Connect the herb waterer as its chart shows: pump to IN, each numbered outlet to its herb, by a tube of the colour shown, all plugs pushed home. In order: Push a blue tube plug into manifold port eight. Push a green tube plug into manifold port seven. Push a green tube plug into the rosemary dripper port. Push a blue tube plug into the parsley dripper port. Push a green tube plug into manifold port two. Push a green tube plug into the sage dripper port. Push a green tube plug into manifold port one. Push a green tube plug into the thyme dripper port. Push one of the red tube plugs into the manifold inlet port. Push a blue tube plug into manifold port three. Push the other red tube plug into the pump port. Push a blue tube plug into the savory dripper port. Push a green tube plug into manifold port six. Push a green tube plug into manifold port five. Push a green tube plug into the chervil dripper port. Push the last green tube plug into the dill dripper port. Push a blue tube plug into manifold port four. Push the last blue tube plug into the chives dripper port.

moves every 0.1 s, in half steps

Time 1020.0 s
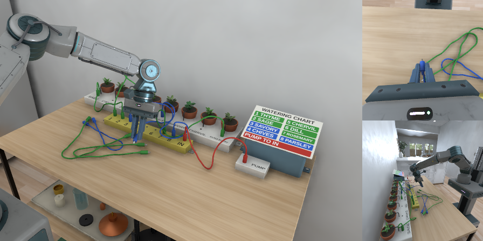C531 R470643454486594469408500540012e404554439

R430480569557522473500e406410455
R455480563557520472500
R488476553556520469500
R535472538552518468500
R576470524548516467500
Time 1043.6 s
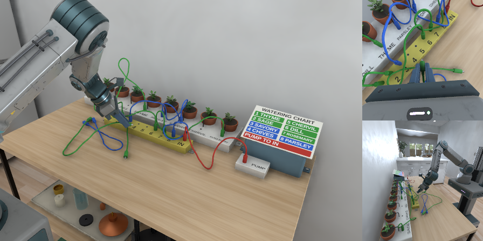C531 R461646477552585511520501402012e453540406

R499482481497558526500e512508495
R497488481499560527500e514512495
R496492482504560526500e517512490
R498492485506560524500e521510485
R499490489508558525500e522506481
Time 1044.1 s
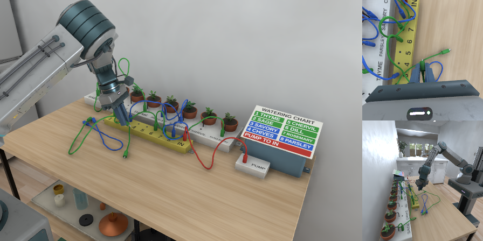C531 R460642472529595489464500407012e457542404

R498490491512558524500e523502475
R498490491515558522500e523500467
R500490494517558521500
R503490497520558520500
R504488499523558516500
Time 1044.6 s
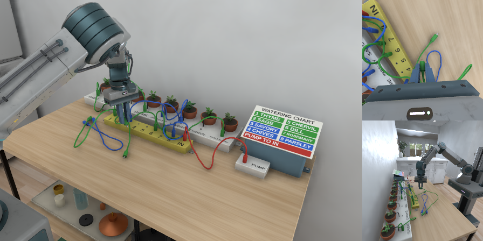C531 R460639471504600494420500440012e463542395

R508488502525558515500
R509490504528556513500e510480453
R513488507529556510500e506476454
R516488510531556506500e494470461
R519488513532554502500e478460472
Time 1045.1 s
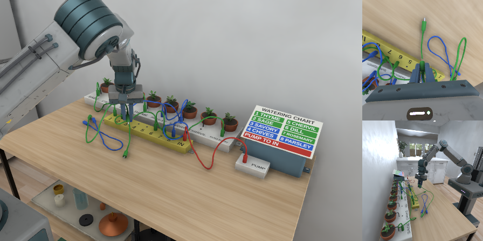C531 R463636472497598521400500490012e464535384

R525490515533554500500e462454486
R528490518534554496500
R528492520533550492500
R523496516525536492500
R515502514516522496500
